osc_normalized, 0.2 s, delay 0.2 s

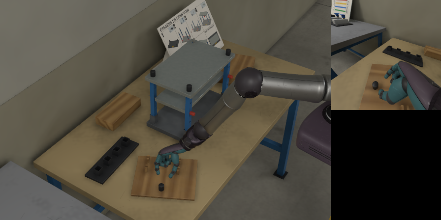R 531 416 68, -19 47 -86, 93 38 0, 21, tips 15 22 124, 15 72 125, 6 44 74, -10 40 66, -21 39 60. Base. Camera -461 1448 1564, 53 -56 -63, -72 -69 0

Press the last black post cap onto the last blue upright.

[0.005, -0.001, 0.005, 0.000, 0.000, 0.000, 0.56, 0.000, 0.000, 0.000, 0.000, 0.000, 0.000, 0.000, 0.000, 0.000, 0.000, 0.000, 0.000, 0.000, 0.000, 0.000, 0.000, 0.000, 0.000]
